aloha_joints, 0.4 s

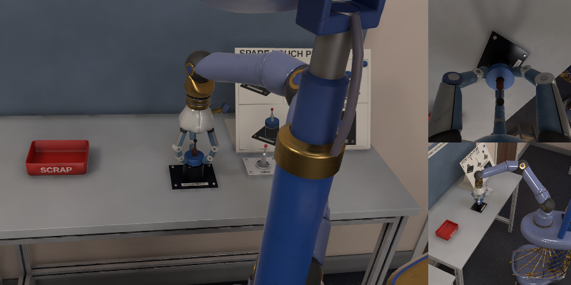R joints 49 51 57 81 -43 72 -144, 578 -143 72, 0 0 -100, -91 41 0, 45, tips 0 -30 146, 26 17 146, -26 15 146. Torso joints 492. Camera -299 423 792, 68 -49 -54, -54 -84 8
[0.850, 0.889, 0.998, 1.406, -0.753, 1.252, -2.510, 0.32, 0.000, -0.030, 0.146, 0.026, 0.017, 0.146, -0.026, 0.015, 0.146, 0.492]

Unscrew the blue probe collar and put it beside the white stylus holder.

[0.848, 0.890, 0.997, 1.406, -0.754, 1.251, -2.514, 0.21, 0.000, -0.003, 0.134, -0.006, -0.005, 0.126, 0.008, -0.003, 0.126, 0.493]
